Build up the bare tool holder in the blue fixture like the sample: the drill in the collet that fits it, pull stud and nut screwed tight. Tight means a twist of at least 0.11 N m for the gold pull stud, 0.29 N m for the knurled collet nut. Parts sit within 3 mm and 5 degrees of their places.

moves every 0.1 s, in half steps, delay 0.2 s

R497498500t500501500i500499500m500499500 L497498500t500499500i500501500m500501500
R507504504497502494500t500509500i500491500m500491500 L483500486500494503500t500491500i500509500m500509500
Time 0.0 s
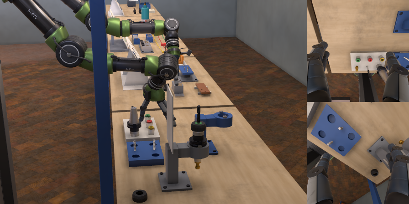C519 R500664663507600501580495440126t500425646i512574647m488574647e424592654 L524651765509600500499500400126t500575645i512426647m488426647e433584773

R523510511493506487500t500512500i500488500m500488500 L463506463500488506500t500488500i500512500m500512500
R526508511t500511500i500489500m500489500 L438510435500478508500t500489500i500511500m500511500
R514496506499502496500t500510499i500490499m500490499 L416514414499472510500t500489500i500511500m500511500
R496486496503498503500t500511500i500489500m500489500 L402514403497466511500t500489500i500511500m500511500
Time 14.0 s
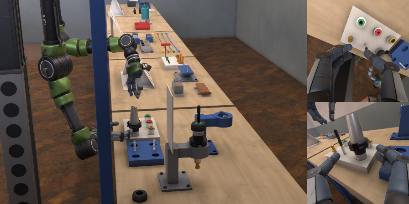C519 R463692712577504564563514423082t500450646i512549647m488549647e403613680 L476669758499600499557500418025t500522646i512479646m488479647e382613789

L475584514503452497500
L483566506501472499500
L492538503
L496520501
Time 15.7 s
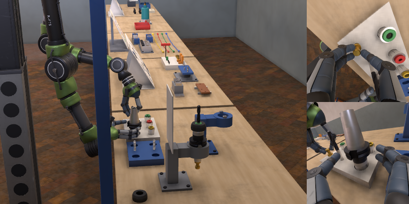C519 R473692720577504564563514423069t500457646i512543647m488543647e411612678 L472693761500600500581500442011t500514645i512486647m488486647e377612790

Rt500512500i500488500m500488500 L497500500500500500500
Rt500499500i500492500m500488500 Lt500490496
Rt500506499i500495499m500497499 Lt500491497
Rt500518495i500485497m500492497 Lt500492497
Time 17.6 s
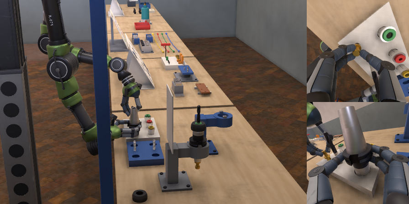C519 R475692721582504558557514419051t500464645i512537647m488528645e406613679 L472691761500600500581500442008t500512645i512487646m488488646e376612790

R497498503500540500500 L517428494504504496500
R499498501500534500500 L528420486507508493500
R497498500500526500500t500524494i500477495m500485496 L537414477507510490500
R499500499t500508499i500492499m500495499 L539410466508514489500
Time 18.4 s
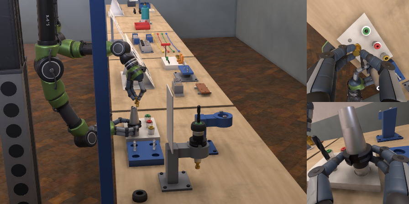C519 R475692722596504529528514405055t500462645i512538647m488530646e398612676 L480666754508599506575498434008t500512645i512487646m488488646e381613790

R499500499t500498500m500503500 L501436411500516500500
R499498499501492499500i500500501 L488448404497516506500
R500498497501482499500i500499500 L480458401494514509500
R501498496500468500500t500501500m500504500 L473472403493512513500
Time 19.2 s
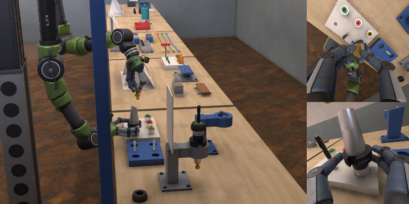C519 R475692721588503547546514412062t500460645i512539647m488537646e403613679 L478653726503600502565500424008t500512645i512487646m488488646e393612783

R499500496501470501500i500488500 L487526482497502503500
R497498497500480500500i500500499m500495500 L493518493
Rt500506499i500496499m500497499
R496498501t500519496i500487497m500490497
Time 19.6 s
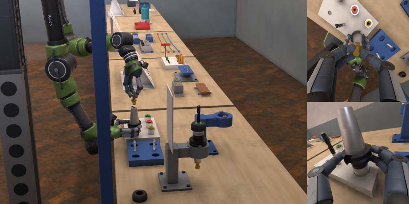C519 R475693721579503561560515421055t500459646i512534647m488528647e412612678 L476657721500600501564501423008t500512645i512487646m488488646e394612782

Rt500530492i500476494m500480493
Rt500532490i500473492m500477492
Rt500532491i500471492m500476492 L499498501
Rt500531491
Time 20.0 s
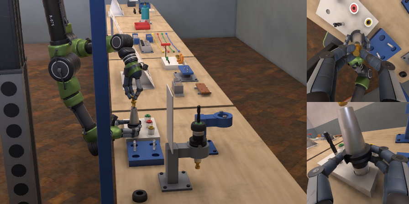C519 R475692721577504563562514423051t500463645i512535646m488527646e413612678 L476658721500600500564500423008t500512645i512487646m488488646e394612783

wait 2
L497500500
L497506500
L497510500
L499514501
L499514501
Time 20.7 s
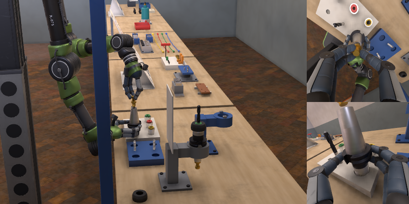C519 R475692721577504563562514423051t500463645i512535646m488527646e413612678 L476659721500600500564500423008t500512645i512487646m488488646e394612783

L499514501
L497512500
L497508500
hold
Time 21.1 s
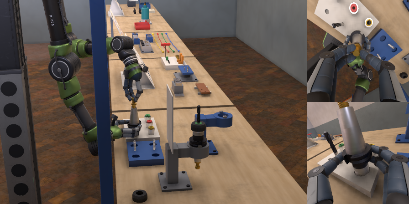C519 R475692721577504563562514423051t500463645i512535646m488527646e413612678 L476661721500600500564500423008t500512645i512487646m488488646e393612783

R497498500500500500500 L497498500
hold
hold
hold
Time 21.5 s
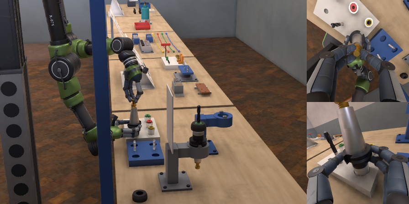C519 R475692721577504563563514423051t500463645i512535646m488527646e412612678 L476661721500600500564500423007t500513645i512487646m488488646e394612783

L497498503
hold
L497498503500508500500
L496498501500544500500
L496498501500588500500
L496500501500622500500
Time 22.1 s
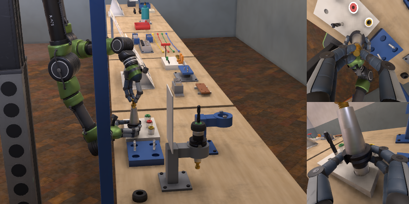C519 R475692721577504563563514423051t500463645i512535646m488527646e412612678 L476661721500600501559500419007t500513645i512487646m488488646e394612783

L496498499499640501500
L496498499499648501500
L497498500497652503500
L496498501497652503500
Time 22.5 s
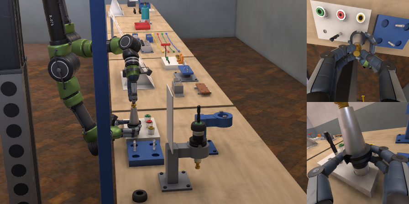C519 R475692721577504563562514423051t500463645i512535646m488526646e412612678 L476661721500600502495502400007t500513645i512487646m488489646e401611780

L496498501497644503500t500494498i500506498m500504499
L496498501497604503500t500498499i500502499m500501499
L497500500497552503500t500501500i500499500m500499500
L497500500499478501500t500502500i500498500m500498500
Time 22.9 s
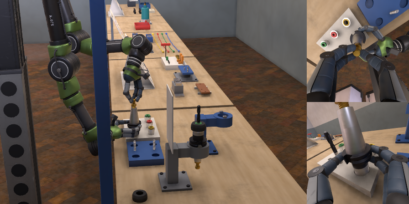C519 R475692721577504563562514423051t500463645i512535646m488526646e412612678 L475661721501600500425501434009t500514645i512487646m488488646e411608774

L500500500500418500500t500503500i500497500m500497500
L500500500500376500500m500497500
L500498500500358500500i500499500
L499498501499350499500
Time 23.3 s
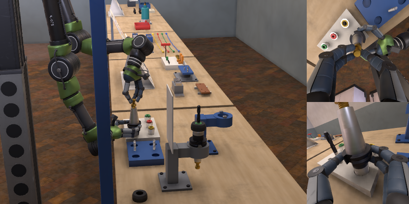C519 R475692721577504563562514423051t500463645i512535646m488526646e412612678 L476662721500600501457501410015t500517645i512484646m488485646e408609776

L500498500499348499500
L500498500497348497500
L501496499497356497500t500501500i500503501m500502501
L500496497496396496500t500497499i500501500m500501500
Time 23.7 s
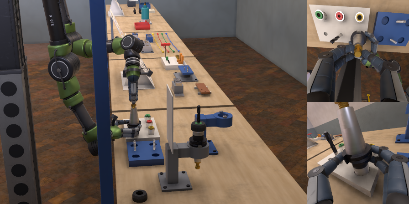C519 R475692721577504563562514423051t500463645i512535646m488526646e412612678 L476662722498600502527502404016t500517645i512484646m488485646e397612781

L500496497497450494500t500488495i500507497m500507497
L499498499499522496500t500479491i500514494m500514494
L496500501500584500500m500514494
L494498500500624500500t500486494i500509497m500511496
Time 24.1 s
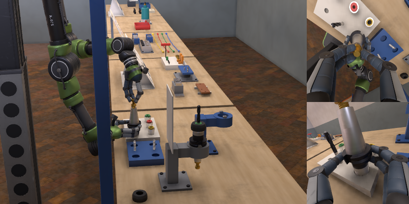C519 R475692721577504563562514423051t500463645i512535646m488526646e412612678 L476662721500600500561500421008t500513643i512488645m488487645e394612783

L494498500499644501500t500485493i500509496m500512495
L496498499497652500500
L494498500496654501500m500511496
L494498500496656501500t500486494i500509497
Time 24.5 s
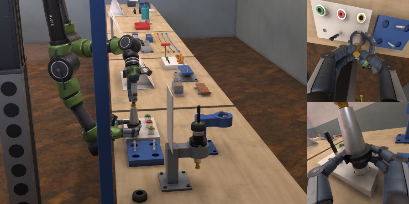C519 R475692721577504563563513423051t500462645i512535646m488526646e412612678 L476662721500600502487502401006t500512643i512489645m488488645e401611780

L496498501497648503500t500489496i500507498m500508497
L496498501497608503500t500496499i500502499m500503499
L496498501499554504500t500501500i500499500m500499500
L496498501500480503500t500501500m500498500
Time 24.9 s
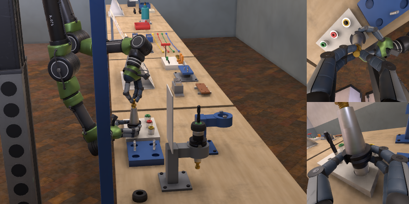C519 R475692721577504563562514423051t500463645i512535646m488526646e412612678 L476662721501600500428501431007t500513644i512489645m488488645e411608774

L499498501501418501500i500499500m500499500
L499500501500376500500
L499498501499356499500t500499499
L500498500499350499500
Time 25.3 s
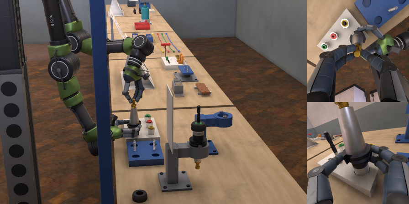C519 R475692721577504563562514423051t500463645i512535646m488526646e412612678 L476662721500600501448501415011t500515644i512487645m488486645e408609776

L500498500499348499500
L500498500497346497500t500498499i500501499
L500496500496354496500t500503501i500497501m500501501
L501496499496394496500t500493498i500504499m500505499
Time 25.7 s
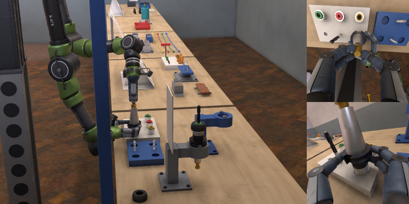C519 R475692721577504563562514423051t500462645i512535646m488526646e412612678 L476662722498600502537503407012t500516644i512487645m488486645e398612781

L501496499496450496500t500482492i500513495m500513495
L499496499499522496500t500473486i500520491m500519491
L497498500500584497500t500481490i500514494m500514493
L494496500500624500500t500487495i500510497m500510496
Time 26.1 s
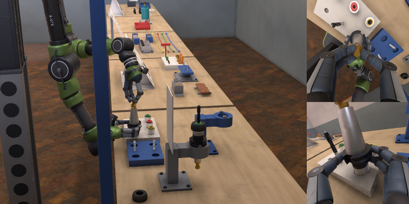C519 R475692721577504563563514423051t500462645i512535646m488526646e412612678 L476662721499600500561501421006t500513643i512490644m488489645e394612783

L496496499499644501500t500486494i500511496m500511496
L496496499497652500500t500484493i500512495m500512495
L496496499496654501500t500483492i500513495
L494496500496656501500t500484493i500512495
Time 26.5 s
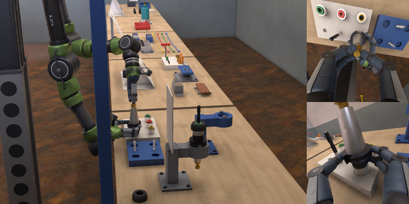C519 R475692721577504563563514423051t500462645i512535646m488526646e412612678 L476662721500600502486502401006t500513643i512490645m488490645e401611780

L496496501497646503500t500488495i500509497m500508497
L496496501497606503500t500496499i500503499m500503499
L497496500499552504500t500501500i500499500m500499500
L497498500500478503500t500501500i500498500m500498500
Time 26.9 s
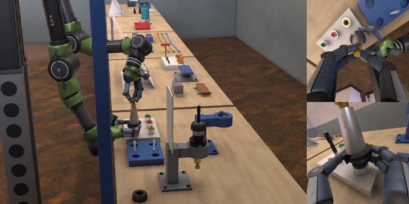C519 R475692721577504563562514423051t500463645i512535646m488526646e412612678 L476662721501600501428501431007t500514644i512489645m488489645e411608774

L499498501500416500500
L499500501500376500500
L499498501499358499500
L500498500499350499500t500499499
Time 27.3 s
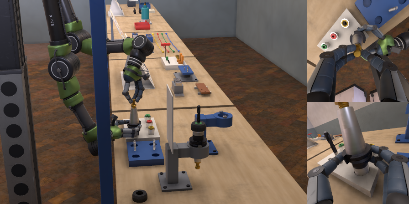C519 R475692721577504563562514423051t500463645i512535646m488526646e412612678 L476662721500600501457501410011t500516644i512487645m488487645e408609776

L500498500499348499500
L500498500497346497500
L501496499496356496500t500503501i500500501m500500501
L501496499496396496500t500493498i500505499m500505499
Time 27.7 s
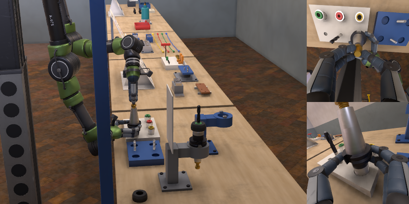C519 R475692721577504563562514423051t500463645i512535646m488526646e412612678 L476662722498600502537503407012t500516644i512487645m488487645e397612781

L500496497496450496500t500482493i500513495m500513495
L499498499499522496500t500474486i500520490m500520490
L497498500500582497500t500482491i500514493m500515493
L496498501500624500500t500484493i500514494m500514494
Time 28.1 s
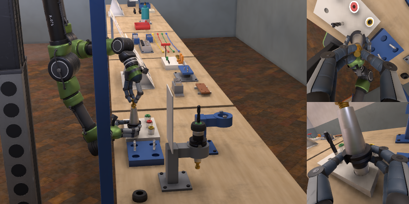C519 R475692721577504563562514423051t500463645i512535646m488526646e412612678 L476662721499600500561501421006t500513643i512490645m488489645e394612783

L496496499500644500500
L496496499497652500500m500514494
L496496499496654501500
L496496501497656503500t500485493i500512495m500513495
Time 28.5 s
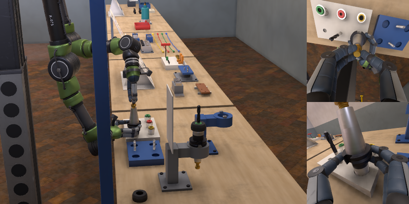C519 R475692721577504563563514423051t500463645i512535646m488526646e412612678 L476662721500600502497502400006t500513643i512490645m488490645e401611780

L496496501497648503500
L496496501497608503500t500486494i500511495m500511495
Lm500511495
L496496501500526503500t500487495i500511496
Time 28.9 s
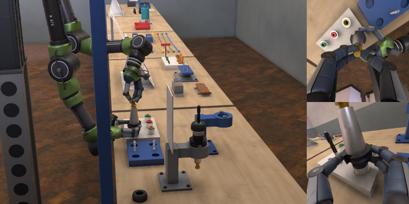C519 R475692721577504563562514423051t500462645i512535646m488526646e412612678 L476662721501600500424501435006t500513643i512490645m488490645e411608774

Lm500511496
Lt500488495i500510496
Lm500510496
Lt500492497i500507497m500507497
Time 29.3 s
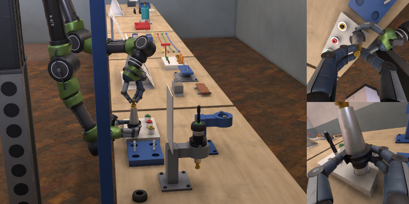C519 R475692721577504563562514423051t500463645i512535646m488526646e412612678 L475662721500600500420500440007t500513644i512490645m488489646e413607773

Lt500497499i500503499m500503499
L497496500500490500500t500501500i500499500m500499500
L497498500499450499500t500502500i500498500m500498500
L499498499499406499500
L500498500499372499500
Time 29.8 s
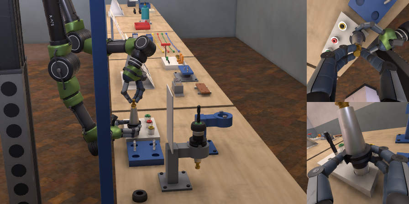C519 R475692721577504563562514423051t500463645i512535646m488526646e412612678 L475662721500600501424500435010t500515644i512488646m488487646e413608773

L500498500500356500500
L500498500499350499500
L500498500499348499500
L500498500497348497500
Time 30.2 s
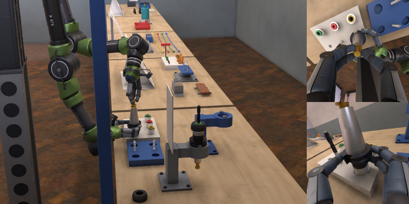C519 R475692721577504563562514423051t500463645i512535646m488526646e412612678 L476662721499600502497502400012t500516644i512487646m488487646e403611779

L500498500497356497500t500503502i500498501m500498501
L501496499497396494500t500494498i500505498m500506498
L500498497497450494500t500484493i500513495m500513495
L499498499499524496500t500476488i500519492m500519492
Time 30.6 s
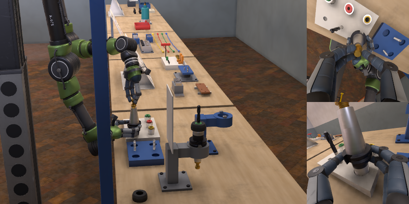C519 R475692721577504563562514423051t500463645i512535646m488526646e412612678 L476662722498600501559502419013t500517645i512487646m488487646e394612782

L497498500499584499500t500485493i500513495m500514494
L496498499500624500500t500486494m500513495
L496498499497644500500m500512495
L496498499497652500500
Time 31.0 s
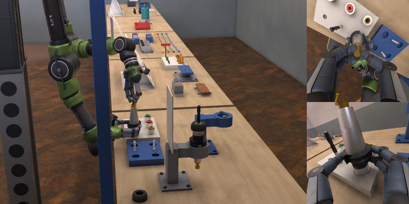C519 R475692721577504563562514423051t500463645i512535646m488526646e412612678 L476662721499600502536502407006t500513643i512490645m488490645e396612782

L494496500496654501500t500486494i500511495
L494496500497654503500t500487495i500510496m500511496
L496496501497646503500t500490496i500508497m500508497
L496496501497606503500t500497499i500503499m500503499
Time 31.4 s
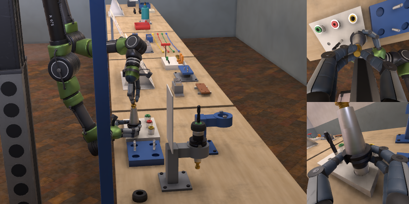C519 R475692721577504563562514423051t500463645i512535646m488526646e412612678 L476662721501600501447502415007t500514643i512490645m488490645e406610777

L496498501499552501500t500501500i500499500m500499500
L497498500499478501500t500502500i500498500m500498500
L497500500500416500500
L499500499500374500500
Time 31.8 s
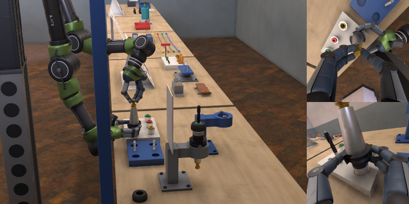C519 R475692721577504563563514423051t500463645i512535646m488526646e412612678 L476662721500600500425500434010t500515644i512488646m488488646e412608774

L499498499500356500500
L500498500499350499500
L500496500499348499500i500501499
L500496500497346497500
